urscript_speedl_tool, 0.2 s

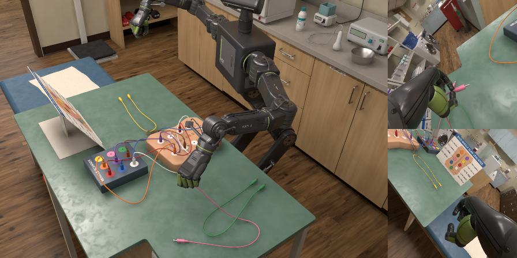R -267 880 1890, 1 100 -1, -56 0 -83, 11, tips 17 28 107, 17 66 108, 6 43 74, -10 40 66, -21 39 60. L -2 941 874, 3 100 -4, 72 0 70, 0, tips 17 -37 106, 19 -51 108, 7 -45 63, -10 -43 56, -22 -42 51. Base. Camera 1989, 1 62 78, 100 -1 0

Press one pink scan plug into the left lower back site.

speedl(in_tool([0.000, 0.000, 0.000, 0.00, 0.00, 0.00]), a=5) # right
rq_move(225) # right
set_thumb([0.000, 0.000, 0.000]) # right
set_index([0.000, 0.000, 0.000]) # right
set_middle([0.000, 0.000, 0.000]) # right
set_ring([0.000, 0.000, 0.000]) # right
set_little([0.000, 0.000, 0.000]) # right
speedl(in_tool([0.086, 0.082, -0.029, 0.11, -0.38, 0.91]), a=5) # left
rq_move(254) # left
set_thumb([-0.004, -0.001, 0.004]) # left
set_index([0.000, 0.001, 0.004]) # left
set_middle([0.000, 0.000, 0.000]) # left
set_ring([0.000, 0.000, 0.000]) # left
set_little([0.000, 0.000, 0.000]) # left
set_base([0.000, 0.000, 0.00])
